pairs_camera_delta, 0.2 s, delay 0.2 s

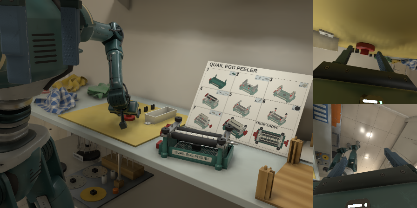R -125 -49 359, -4 96 28, -16 27 -95, 110. L -120 44 1310, 11 32 94, -99 -9 14, 71. Base. Camera 1304, 4 -96 -28

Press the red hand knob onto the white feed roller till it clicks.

R: position x=+0 y=+0 z=+0 | L: position x=+0 y=+6 z=+2 rotation rx=-0.1 ry=+0.0 rz=+0.0 | base forward=+0 left=+0 turn_left=+0.0
